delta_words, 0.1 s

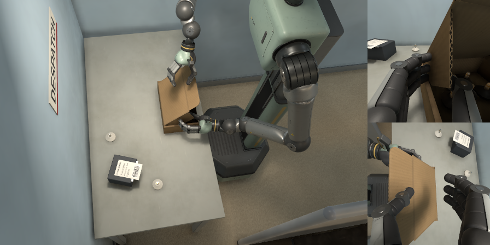R 71 1234 771, -13 81 -58, -95 -28 -17, 56, tips 0 -37 145, 23 36 147, 0 36 147, -23 37 146. L 87 1413 651, -99 6 11, 11 0 99, 0, tips 0 12 144, 23 -3 146, 0 -3 144, -23 -4 146. Base. Camera 2304, 6 91 42, 100 -7 0

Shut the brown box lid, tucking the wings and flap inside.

R right 18 down 12 away 5 tipaway 0 open 1t500500500m500500500r500500500 L down 4 away 1 tipaway 0t500478489i500512494m500510495r500514493
